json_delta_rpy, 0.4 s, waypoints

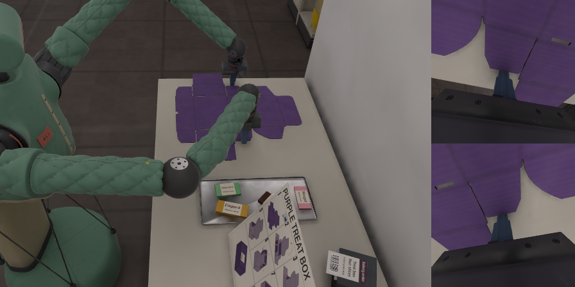R 825 211 13, 2 -14 -99, 99 15 0, 0. L 765 597 13, -2 15 -99, -99 -15 0, 0. Base. Camera 727 -914 1103, -1 71 -71, 100 6 5

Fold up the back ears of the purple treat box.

{"right": {"position": {"x": -2.6, "y": 13.9, "z": 31.0}, "rotation": {"roll": 1.2, "pitch": 0.1, "yaw": 0.5}}, "left": {"position": {"x": 1.9, "y": -15.3, "z": 30.8}, "rotation": {"roll": -1.7, "pitch": -0.2, "yaw": 0.1}}, "base": {"forward": 0.1, "left": -0.1, "turn_left": 0.0}}
